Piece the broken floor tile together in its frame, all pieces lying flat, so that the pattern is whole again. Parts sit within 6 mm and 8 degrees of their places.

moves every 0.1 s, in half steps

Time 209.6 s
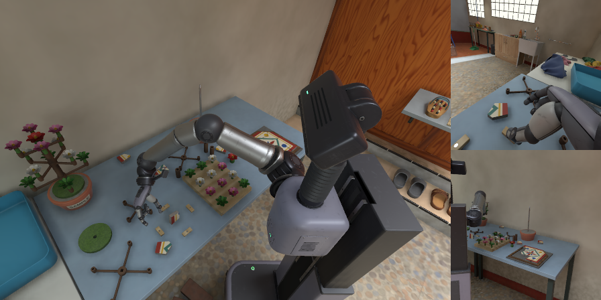C544 R444698358543584466439500421034t512507604i513571605m505536562r492533555e495619389

R494490426559492581500e554392425
R494494428559492581500e556410435
R496498430559494581500e552430459
R496500430557494581500
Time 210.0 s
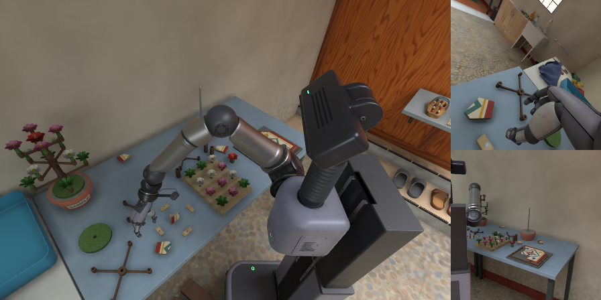C544 R442698347502600497442499418034t512507604i513572605m505536562r492533555e503603379

R500504434554492577500
R501502440554492575500e481538597
R497500446552494573500
R491494446548496577500
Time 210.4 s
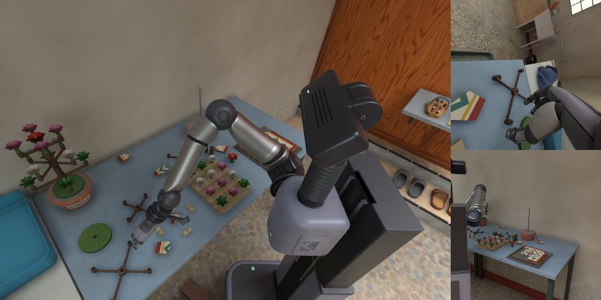C544 R440699339464590525446502416034t512507604i513572605m505536562r492533555e502606389

R489492447540496572500
R493494454531496560500
R496494468520496541500
hold
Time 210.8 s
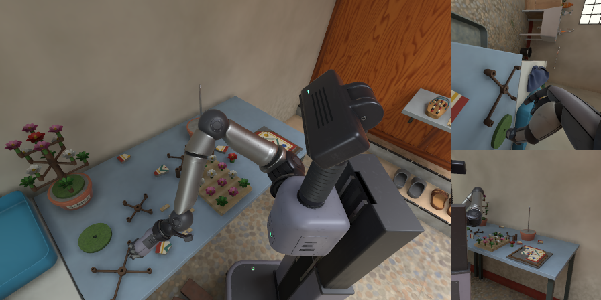C544 R438698332439570537448500415034t512507604i513572605m505536562r492533555e497612385

hold
hold
hold
hold
B497497497
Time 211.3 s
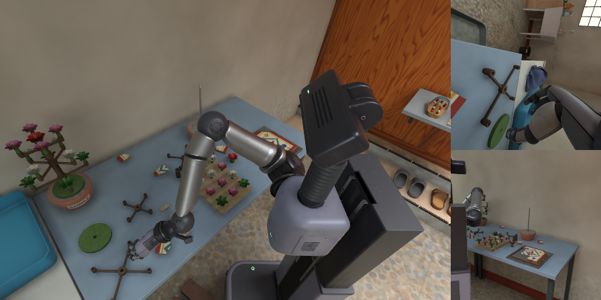C544 R438697332437568538448500414034t512507604i513572605m505536562r492533555e497612383

B489490491
B479481483
B469473476
B462466469
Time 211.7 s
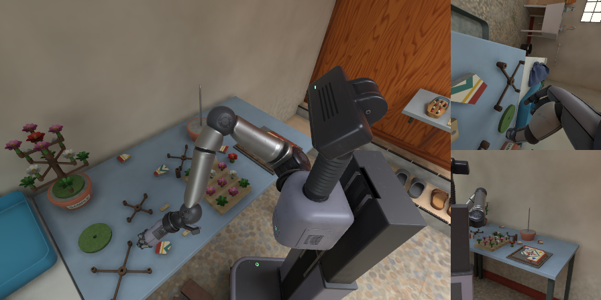C544 R445698344439568541445500417034t512507604i513572605m505536562r492533555e507612393

R504498502 B456460465
B452457461
B450457460
B451458461
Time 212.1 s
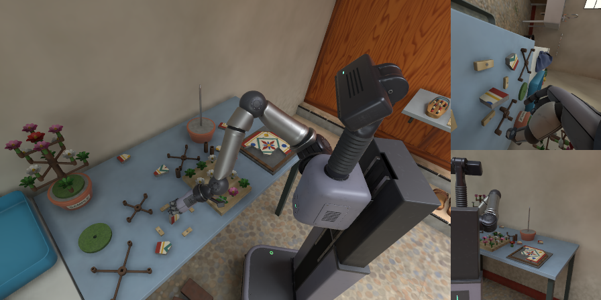C544 R467698376444568547436500423034t512507604i513572605m505536562r492533555e533612417

B455461464
B460465468
B468472474
B477479481
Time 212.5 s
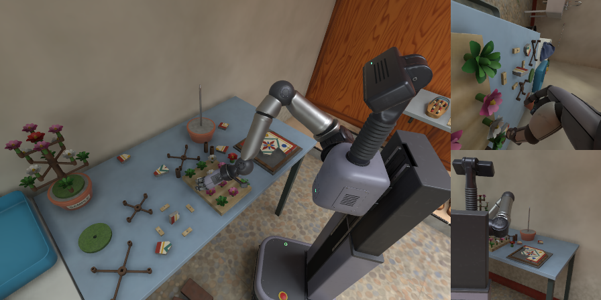C544 R489697400448568552429500430034t512507604i513572605m505536562r492533555e558612435

B487488489
hold
hold
hold
